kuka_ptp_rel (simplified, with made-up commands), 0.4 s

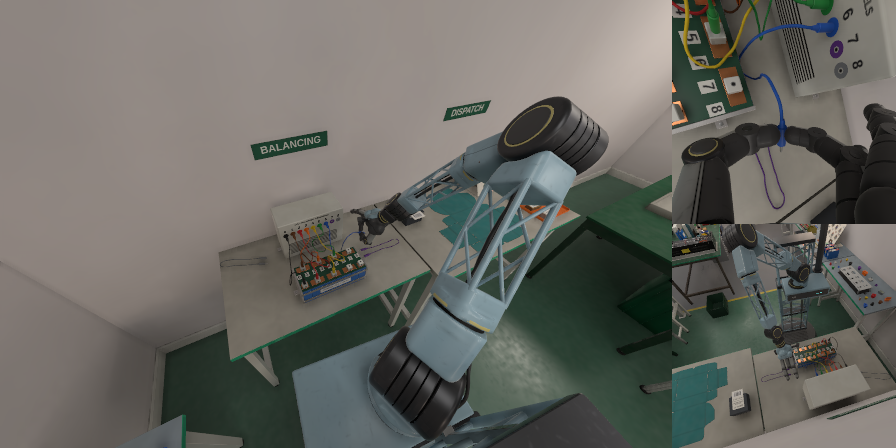R joints 62 45 41 121 17 9 -40, 667 -173 176, 45 31 -84, 89 -23 39, 4, tips 0 -17 159, 30 104 171, 0 11 161, -30 104 171. Torso joints 601. Camera 17 176 955, 67 -23 -71, -33 -94 0

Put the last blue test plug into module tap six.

PTP_REL {A1 13.35, A2 5.63, A3 8.66, A4 6.37, A5 18.60, A6 4.48, A7 -12.23}
GRIP(0.0)
SET_thumb({thumb_x 0.0, thumb_y 2.2, thumb_z -2.6})
SET_index({index_x 0.0, index_y -2.5, index_z 1.0})
SET_middle({middle_x 0.0, middle_y -3.1, middle_z -3.1})
SET_ring({ring_x 0.0, ring_y -2.2, ring_z 1.2})
